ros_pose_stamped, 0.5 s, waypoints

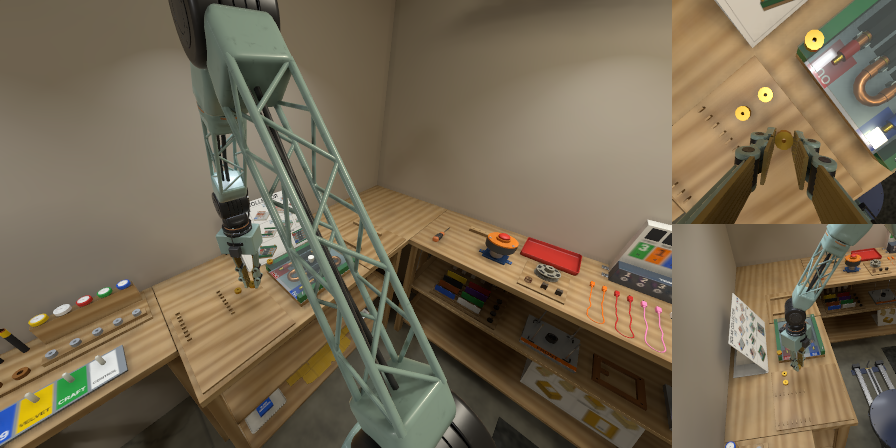R 719 -74 101, 1 0 -100, -74 -68 -1, 26. Base. Camera 43 147 759, 60 -60 -53, -71 -71 0
pose: {position: {x: 0.7193, y: -0.0740, z: 0.1010}, orientation: {x: -0.915, y: 0.402, z: -0.005, w: 0.003}}
gripper: {position: 0.0262}
base: {forward: 0.0000, left: 0.0000, turn_left: 0.000}

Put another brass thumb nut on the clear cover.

pose: {position: {x: 0.6838, y: -0.1517, z: 0.1310}, orientation: {x: -0.997, y: 0.078, z: 0.002, w: 0.001}}
gripper: {position: 0.0000}
base: {forward: 0.0000, left: 0.0003, turn_left: 0.000}
